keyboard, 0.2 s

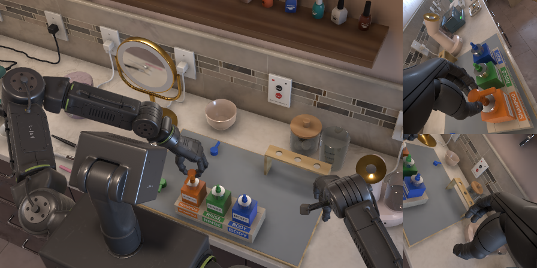R 203 1057 709, 0 100 1, -5 -1 100, 46, tips 12 10 104, 20 68 105, 5 69 106, -8 34 55, -18 33 50. L -96 1162 899, 0 100 -1, -99 0 15, 17, tips 13 -23 104, 20 -53 105, 5 -52 105, -8 -36 47, -18 -35 42. Base. Camera 2192, -5 75 66, 100 6 0

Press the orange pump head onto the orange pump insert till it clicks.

R> x1 L> x15
